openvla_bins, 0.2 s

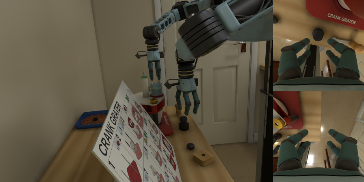R 96 -79 1104, 10 96 27, -1 -27 96, 51, tips 19 -34 131, 19 33 131, -19 33 131, -19 -33 131. L 210 73 869, 10 96 27, -23 -24 94, 44, tips 18 30 131, 19 -30 131, -19 -29 131, -19 30 131. Base. Camera 414, -10 -96 -27

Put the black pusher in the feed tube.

128 128 128 128 128 128 116 128 128 128 128 128 128 128 128 128 128 128 128 128 137 129 128 128 128 101 128 128 128 128 128 128 128 128 128 128 128 128 128 128 128
